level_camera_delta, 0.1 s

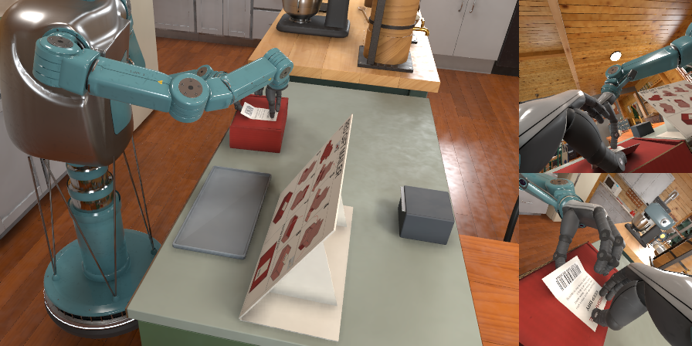R 69 648 1313, 2 100 2, 14 -2 99, 26, tips 16 27 123, 21 67 125, 4 70 124. L -3 615 1323, 52 45 -73, -55 82 11, 64, tips 15 -2 121, 21 -81 125, 4 -81 125. Base. Camera 739, 2 56 83, 100 -4 0

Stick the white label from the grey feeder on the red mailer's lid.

R500504500501500500492t500505499i500498499m500498499 L501496500499500499497t502495500i500500500m500500500 B500500500
